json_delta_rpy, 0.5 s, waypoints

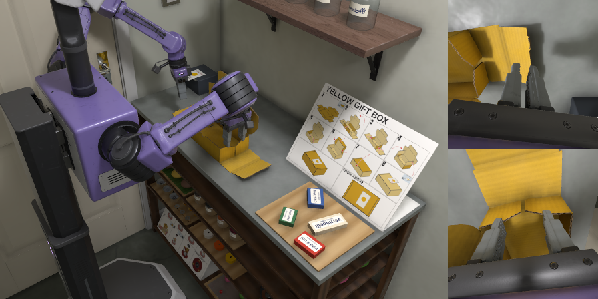R 501 -81 72, 1 9 -100, -100 -2 -1, 56. L 481 237 103, 3 -14 -99, 30 95 -12, 12. Base. Camera -228 -1040 980, 46 64 -62, 82 -58 1

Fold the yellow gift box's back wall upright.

{"right": {"position": {"x": 1.2, "y": -1.7, "z": -10.1}, "rotation": {"roll": -0.1, "pitch": 0.6, "yaw": 0.0}, "grip": 0.60}, "left": {"position": {"x": 12.1, "y": 44.8, "z": -41.1}, "rotation": {"roll": 1.9, "pitch": 3.5, "yaw": 18.6}}}
